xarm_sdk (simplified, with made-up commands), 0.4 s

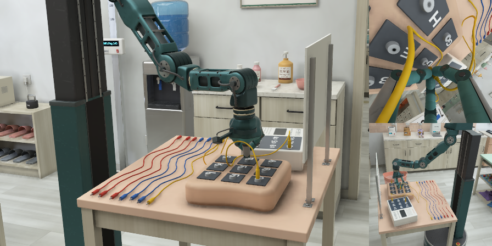R 524 -89 113, -13 63 -76, -22 73 64, 3, tips 0 -6 147, 10 6 150, -11 6 150. Base. Camera 912 -1449 552, -39 89 -24, 92 39 -4
arm.set_servo_cartesian([524.4, -89.1, 113.2, 139.8, 2.4, -165.5])
arm.set_gripper_position(18)
arm.move_thumb(0.0, -5.8, 147.2)
arm.move_index(10.2, 5.9, 149.8)
arm.move_middle(-10.5, 6.1, 149.9)
base.move(0.0, 0.0, 0.0)

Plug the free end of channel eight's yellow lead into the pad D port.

arm.set_servo_cartesian([523.9, -88.9, 106.4, 139.9, 2.4, -165.5])
arm.set_gripper_position(2)
arm.move_thumb(0.0, -5.1, 146.8)
arm.move_index(-0.2, 0.2, 143.7)
arm.move_middle(0.0, 0.4, 144.0)
